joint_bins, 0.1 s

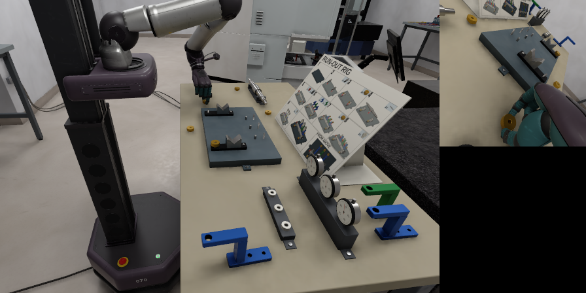R joints 1 76 58 112 96 -93 3, 343 146 877, 0 0 -100, 20 -98 0, 11, tips 15 27 124, 15 64 125, 6 44 65, -10 41 58, -21 39 54. Torso joints 771. Base. Camera 180 -919 1331, 18 82 -55, 98 -20 4

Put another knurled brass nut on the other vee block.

128 128 128 128 128 128 128 0 128 128 128 128 128 128 128 128 128 128 128 128 128 128 128 128 127 127 128
